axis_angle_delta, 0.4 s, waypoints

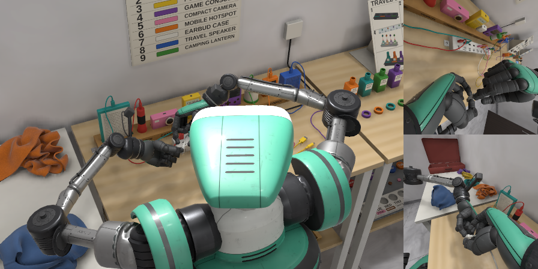R 473 -24 189, -46 37 -80, 62 78 1, 11, tips 15 28 124, 15 66 125, 7 43 74, -10 40 66, -21 39 60. L 460 -23 156, -58 -82 -1, -56 38 74, 2, tips 18 -34 106, 20 -57 108, 7 -45 63, -10 -42 56, -22 -42 51. Base. Camera -658 431 1324, 67 -31 -67, -41 -91 1

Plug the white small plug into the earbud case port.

right position: 0.0 0.0 -1.6; rotation: 0.41 -0.69 -0.60 0.2; gripper: 1.2; thumb: 0.0 0.0 0.0; index: 0.0 0.0 0.0; middle: 0.0 0.0 0.0; ring: 0.0 0.0 0.0; little: 0.0 0.0 0.0
left position: 0.0 0.0 0.0; gripper: 0.0; thumb: 0.1 -0.9 -0.4; index: 0.1 0.9 -0.5; middle: 0.0 0.0 0.0; ring: 0.0 0.0 0.0; little: 0.1 0.1 0.0
base: 0.0 0.0 0.0
